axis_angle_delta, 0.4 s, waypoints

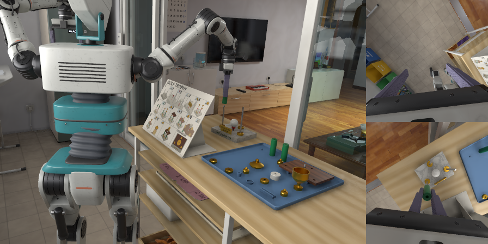R 383 -611 212, 1 0 -100, -99 12 0, 25. L 476 223 382, 0 0 -100, 0 -100 0, 128. Base. Camera -1176 -315 567, 95 -5 -32, -4 -100 5

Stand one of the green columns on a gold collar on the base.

right position: -0.1 0.0 -0.8; rotation: -0.98 0.18 -0.04 0.1; gripper: 1.9
left position: 0.0 0.0 0.0
